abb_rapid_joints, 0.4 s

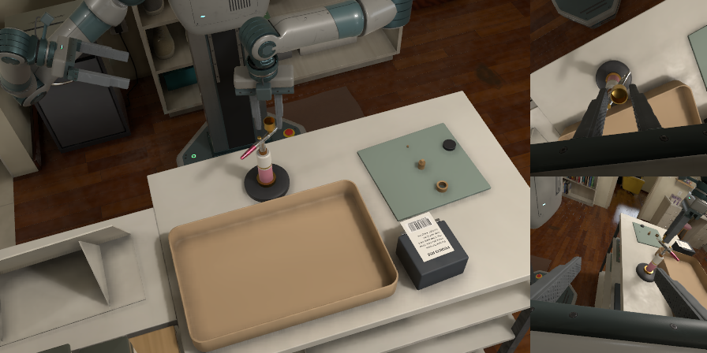R joints 8 55 37 132 -49 92 -41, 347 -301 1155, 13 89 -44, 97 -4 22, 128. L joints 100 17 -83 95 -80 99 -116, 579 10 1094, 0 0 -100, 27 96 0, 38. Torso joints 704. Base. Camera 1557 -156 2189, -60 9 -80, 24 97 -8
T_ROB_R: MoveAbsJ [7.5,54.9,36.8,132.4,-48.7,91.6,-40.6], vmax, fine, tool0;
T_ROB_R: g_MoveTo 128.0;
T_ROB_L: MoveAbsJ [99.8,16.6,-82.6,94.6,-79.6,99.3,-116.4], vmax, fine, tool0;
T_ROB_L: g_MoveTo 37.7;
Set_torso [704.4];
Set_base [0.0,0.0,0.0];

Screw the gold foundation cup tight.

T_ROB_R: MoveAbsJ [7.4,54.7,36.8,132.4,-48.8,91.7,-40.7], vmax, fine, tool0;
T_ROB_L: MoveAbsJ [102.7,17.0,-86.9,94.6,-77.1,95.7,-56.6], vmax, fine, tool0;
Set_torso [705.4];
Set_base [0.1,0.0,0.0];
